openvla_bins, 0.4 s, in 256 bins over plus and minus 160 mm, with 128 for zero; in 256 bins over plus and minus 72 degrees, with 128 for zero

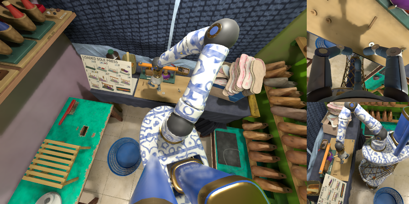R 26 -122 827, 0 41 91, 98 17 -7, 29, tips 0 -23 133, 20 11 132, -19 11 132. Base. Head -15 66. Camera 1570, 0 -41 -91

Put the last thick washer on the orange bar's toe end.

172 146 164 128 125 124 53 128 128 128 128 128 128 128 128 128 128 128 128 128 128
